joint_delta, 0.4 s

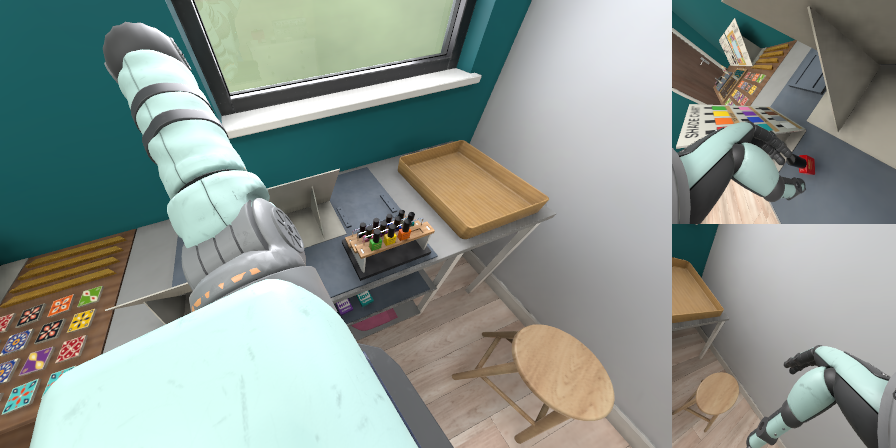R joints 117 73 -76 99 -120 102 -158, 494 -199 558, 0 0 -100, 100 0 0, 81, tips 13 -10 103, 18 89 104, 3 90 105. L joints 25 121 -103 140 68 -54 -144, 1 483 128, 12 -5 -99, 92 -36 13, 30, tips 12 -18 105, 18 -60 105, 3 -61 105. Torso joints 307. Base. Head 60 48. Camera 63 69 672, 29 58 -76, 86 -50 -6

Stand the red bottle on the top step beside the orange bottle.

R499500500500500499500500 L464479454479395563540499t500500500 B500500500 E499500
